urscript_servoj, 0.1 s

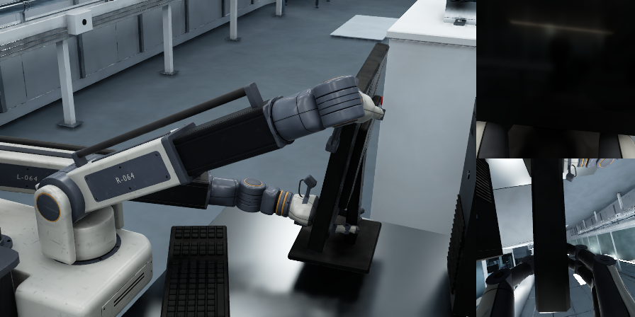R joints 94 118 170 77 -109 -147, 239 -666 435, 93 13 -35, -8 98 16, 26, tips 0 -25 145, 12 18 147, -12 18 146. L joints -62 81 250 93 -20 -5, 390 -660 110, 13 -98 -13, -99 -13 2, 54, tips 0 31 145, 12 -40 146, -12 -40 146. Torso joints 499. Camera -854 -910 820, 84 36 -41, 40 -92 1
servoj([1.6461, 2.0540, 0.170, 1.3410, -1.9101, -2.5722]) # right
rq_move(203) # right
set_thumb([0.000, -0.025, 0.145]) # right
set_index([0.012, 0.018, 0.147]) # right
set_middle([-0.012, 0.018, 0.146]) # right
servoj([-1.0877, 1.4157, 0.250, 1.6157, -0.3511, -0.0806]) # left
rq_move(147) # left
set_thumb([0.000, 0.031, 0.145]) # left
set_index([0.012, -0.040, 0.146]) # left
set_middle([-0.012, -0.040, 0.146]) # left
set_torso([0.499])

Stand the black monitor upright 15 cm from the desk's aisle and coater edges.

servoj([1.6247, 2.0673, 0.158, 1.3571, -1.9296, -2.5681]) # right
rq_move(233) # right
set_thumb([0.000, 0.003, 0.132]) # right
set_index([0.012, -0.003, 0.137]) # right
set_middle([-0.012, -0.003, 0.137]) # right
servoj([-1.0616, 1.4241, 0.225, 1.6249, -0.3309, -0.0933]) # left
rq_move(176) # left
set_thumb([0.000, 0.001, 0.134]) # left
set_index([0.012, -0.017, 0.142]) # left
set_middle([-0.012, -0.016, 0.142]) # left
set_torso([0.500])
